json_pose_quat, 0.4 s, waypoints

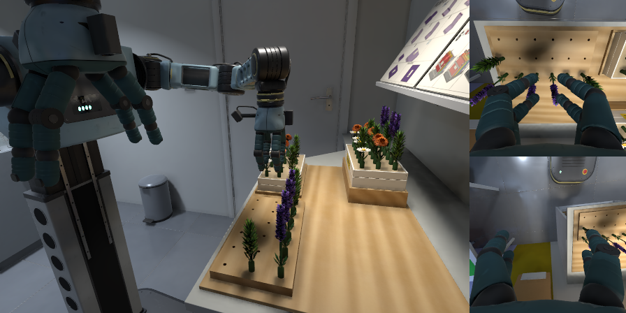R 439 -251 346, 0 0 -100, 0 100 0, 112, tips 19 -66 131, 19 66 131, -19 66 131, -19 -66 131. L 525 106 211, 0 1 -100, -9 100 1, 28, tips 19 22 131, 19 -22 130, -19 -21 131, -19 22 131. Base. Camera 685 -422 413, -41 85 -32, 91 42 -6
{"right": {"position": [0.439, -0.251, 0.346], "rotation": [0.001, 0.000, -1.000, 0.001], "gripper": 0.112, "thumb": [0.019, -0.066, 0.131], "index": [0.019, 0.066, 0.131], "middle": [-0.019, 0.066, 0.131], "ring": [-0.019, -0.066, 0.131]}, "left": {"position": [0.525, 0.106, 0.211], "rotation": [0.001, 0.045, -0.999, -0.004], "gripper": 0.028, "thumb": [0.019, 0.022, 0.131], "index": [0.019, -0.022, 0.130], "middle": [-0.019, -0.021, 0.131], "ring": [-0.019, 0.022, 0.131]}, "base": [0.000, 0.000, 0.000]}

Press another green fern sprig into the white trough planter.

{"right": {"position": [0.439, -0.252, 0.346], "rotation": [0.001, 0.000, -1.000, 0.000]}, "left": {"position": [0.526, -0.053, 0.165], "rotation": [-0.001, 0.045, -0.999, -0.001], "gripper": 0.027, "index": [0.019, -0.021, 0.130], "middle": [-0.019, -0.022, 0.131]}}
